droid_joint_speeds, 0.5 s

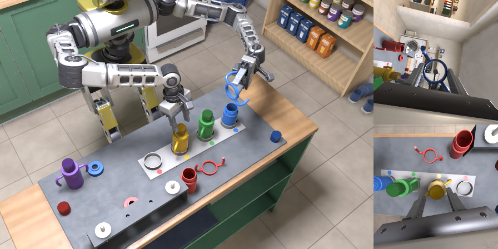R joints 110 16 -107 87 -81 71 54, 505 -15 172, 23 8 -97, 26 -97 -2, 52. L joints 67 57 -63 90 -22 35 10, 569 157 299, 45 -89 1, -4 0 100, 57. Torso joints 390. Base. Camera 1141 -494 1185, -48 38 -79, 58 81 4

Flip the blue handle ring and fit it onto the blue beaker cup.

[-0.30, 0.38, 0.44, -0.02, 0.28, -0.37, -1.01, 0.52, 0.00, 0.00, 0.00, 0.00, 0.00, 0.00, 0.00, 0.57, 0.000, 0.000, 0.000, 0.000]
